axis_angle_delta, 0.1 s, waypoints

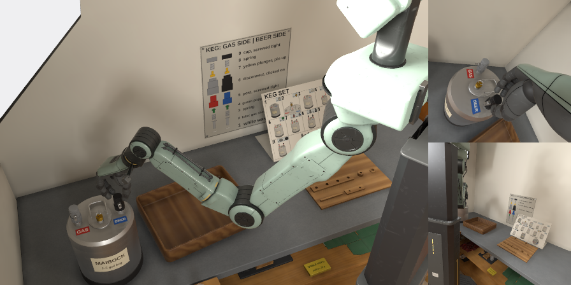R 666 265 1079, 0 0 -100, 95 30 -1, 32, tips 19 30 149, 31 81 150, 8 82 150, -13 49 80. Base. Camera -234 819 2115, 51 -58 -64, -76 -64 -3

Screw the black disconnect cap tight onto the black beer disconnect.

position: 0.0 0.1 0.1; rotation: 0.44 -0.02 -0.90 0.5; gripper: 2.4; thumb: 0.0 0.5 0.0; index: 0.0 -0.5 0.0; middle: 0.0 -0.5 0.0; ring: 0.0 0.0 -0.1
base: 0.1 0.0 0.0
